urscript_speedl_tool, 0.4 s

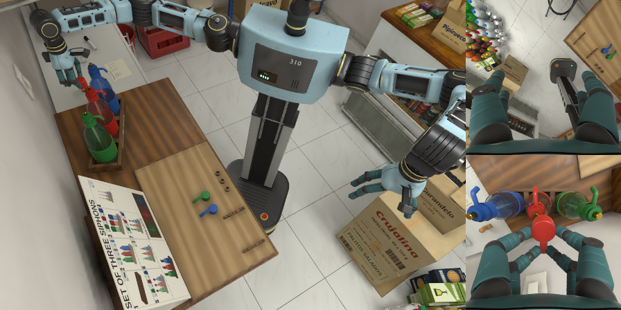R -509 807 807, 2 100 -1, 17 -1 -99, 28, tips 18 -22 130, 19 23 131, -19 11 131, -19 -11 130. L 405 660 314, 0 100 0, -94 0 35, 112, tips 19 66 131, 19 -66 131, -19 -66 131, -19 66 131. Base. Camera 1165, 5 84 54, 100 -7 0

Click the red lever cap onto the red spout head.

speedl(in_tool([-0.022, -0.020, 0.008, -0.01, -0.01, 0.01]), a=5) # right
rq_move(223) # right
set_thumb([0.001, -0.003, 0.003]) # right
set_index([-0.001, 0.002, 0.004]) # right
set_middle([-0.001, 0.004, 0.005]) # right
set_ring([-0.001, -0.003, 0.007]) # right
speedl(in_tool([0.000, 0.001, 0.000, 0.01, 0.00, 0.00]), a=5) # left
rq_move(0) # left
set_thumb([0.000, 0.000, 0.000]) # left
set_index([0.000, 0.000, 0.000]) # left
set_middle([0.000, 0.000, 0.000]) # left
set_ring([0.000, 0.000, 0.000]) # left
set_base([0.000, 0.000, 0.000])
